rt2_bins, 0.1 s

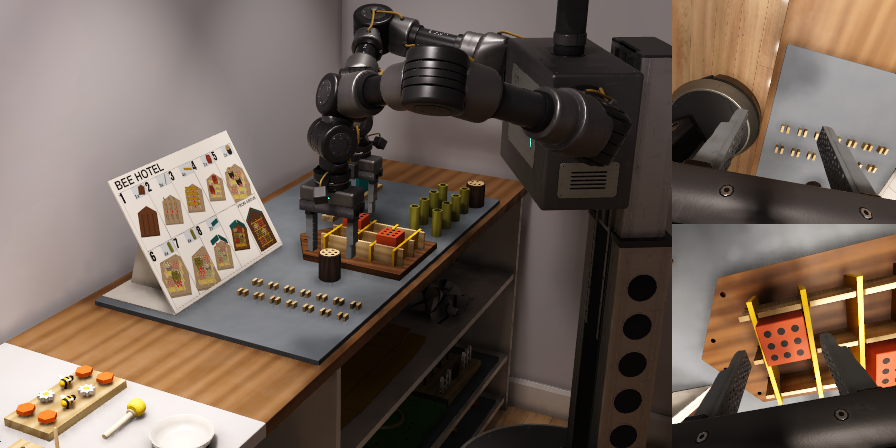R 449 -245 867, 0 0 -100, -85 53 0, 68. L 540 241 963, 0 0 -100, 86 -52 0, 68. Base. Camera 657 1949 1681, -7 -93 -36, -100 7 0

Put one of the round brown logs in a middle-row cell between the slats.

0 128 128 128 128 128 128 97 128 128 128 128 128 128 97 128 128 124
